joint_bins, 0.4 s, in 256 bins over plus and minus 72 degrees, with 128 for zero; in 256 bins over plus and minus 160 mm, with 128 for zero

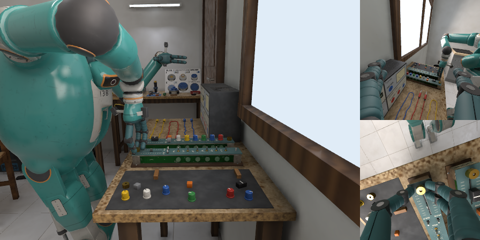R joints 80 60 -89 137 -108 75 -158, 275 -152 57, 1 0 -100, 27 96 0, 20, tips 0 -19 146, 12 18 147, -12 18 147. L joints 19 38 37 111 -60 91 -128, 368 293 339, 29 -96 -7, -96 -29 4, 126, tips 0 75 145, 12 -74 147, -12 -74 147. Torso joints 485. Base. Camera 425 -809 314, -1 97 -25, 100 1 -2

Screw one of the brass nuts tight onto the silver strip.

128 128 128 128 128 128 130 17 128 132 128 128 123 128 128 123 128 128 128 128 128 128 128 128 255 128 128 128 128 128 128 128 128 128 128 128 128 128
